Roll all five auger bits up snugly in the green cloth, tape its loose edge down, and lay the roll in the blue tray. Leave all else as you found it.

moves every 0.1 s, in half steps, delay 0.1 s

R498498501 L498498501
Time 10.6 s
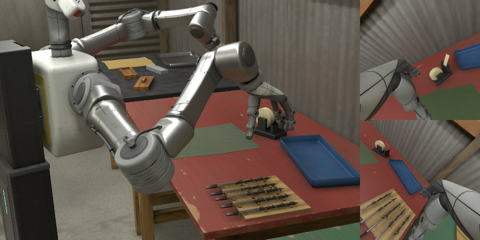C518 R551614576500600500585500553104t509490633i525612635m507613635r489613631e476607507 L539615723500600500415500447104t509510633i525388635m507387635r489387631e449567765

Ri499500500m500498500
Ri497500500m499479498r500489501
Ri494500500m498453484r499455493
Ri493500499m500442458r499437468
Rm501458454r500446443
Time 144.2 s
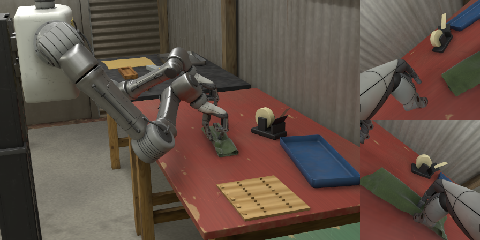C518 R525664702500600500599500517007t516533634i517565636m507547580r489544571e473635616 L519653761500600500402500481024t514478634i516421635m507453580r489456571e417639776

Rt501505500i501494500
Rt501506500i500499500
R508502500t501505500i500499499
R522502502t501508498i501490497r500500499
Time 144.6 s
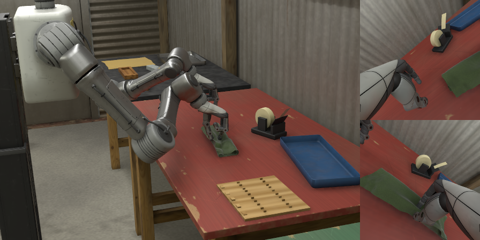C518 R525664703500600500599500517005t516534635i517564637m507547580r489544571e473635616 L519653761500600500402500481024t514478634i516421635m507453580r489456571e417639776

R532500505t501511497i502485496m500500497r500500497
R536498504t502515495i503483495
R540498506t502517495m500500496r500500497
R540498506t502517495m500500497r500500497
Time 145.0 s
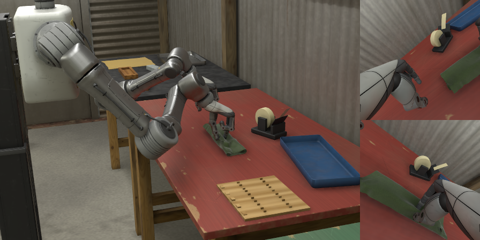C518 R532663704499600500598501517005t515532635i518559636m507547577r489544569e475633618 L519653761500600500402500481024t514478634i516421635m507453580r489456571e417639776

R540498506t502517495m500500497r500500497e522480511
R540500506t502516496m500500497r500500497
R539496503t502516496m500500497r500501497
R530492503t502515496m500500497r500501497
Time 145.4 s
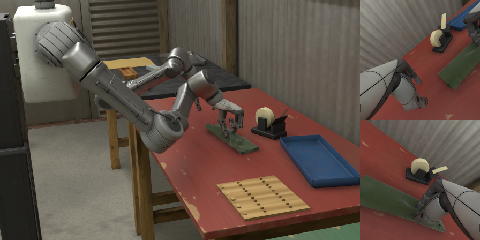C518 R540662705499600500599501517000t516534635i519554634m507547573r489544565e480629621 L519653761500600500402500481024t514478634i516421635m507453580r489456571e417639776

R511476499t502515496m500500497r500501497
R489460495t501513496m500500497r500501497
R479452494t501513496m500501497
R476456495t501512496r500501499
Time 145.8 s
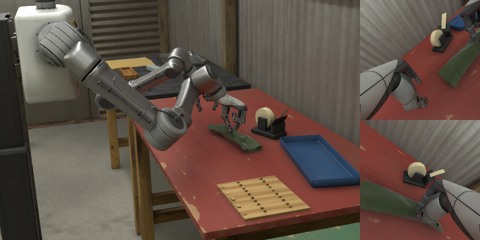C518 R542657705500600500599500517000t516538634i519554634m507547570r489545561e482627622 L520653761500600500402500481024t514478634i516421635m507453580r489456571e417639776

R484470497t501512497
Rt501511497
Rt501511496
Rt501511496i501489496
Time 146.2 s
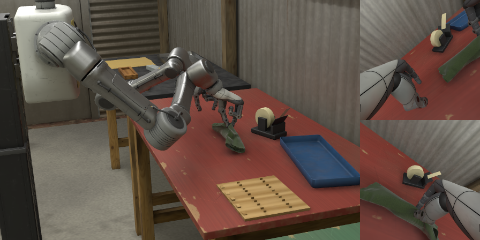C518 R539653705500600500599500517000t517539634i519556635m507548568r489546561e482627621 L519653761500600500402500481024t514478634i516421635m507453580r489456571e417639776

Rt501511496
Rt501511497
Rt501510497
Rt501510497
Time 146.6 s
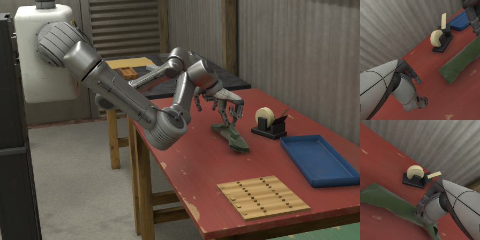C518 R539652705500600500599500517000t517540634i518557635m507548568r489546561e482627621 L519653761500600500402500481024t514478634i516421635m507453580r489456571e417639776

Rt501510497
Rt501510497
Rt501510497
Rt501510497
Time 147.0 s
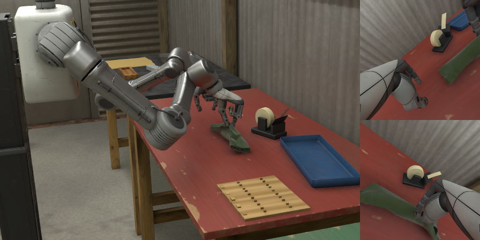C518 R539653705500600500599500517000t517540634i518557635m507548568r489546561e482627621 L519653761500600500402500481024t514478634i516421635m507453580r489456571e417639776

R500506500t501510497
R502516499t501510497
R502522499t501510497
R502522499t501510497
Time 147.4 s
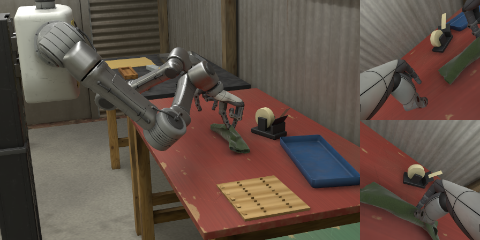C518 R540655705500600500599500517000t517540634i518557635m507548568r489546561e481627621 L519653761500600500402500481024t514478634i516421635m507453580r489456571e417639776

R502524499t501510497e501500498
R503520497t501510497
R503512497t501510497
Rt501510497
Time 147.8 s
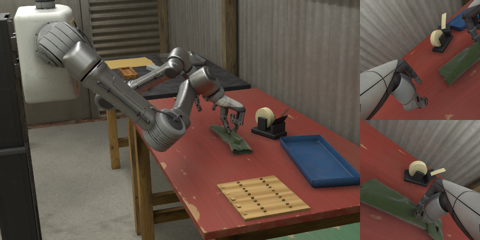C518 R541660705500600500599500517000t517540634i518557635m507548568r489546561e481628621 L519653761500600500402500481024t514478634i516421635m507453580r489456571e417639776

R498498499t501510497
Rt501510497
Rt501510497i502489496
R498500499t500503498i501497498m500500502r500500502
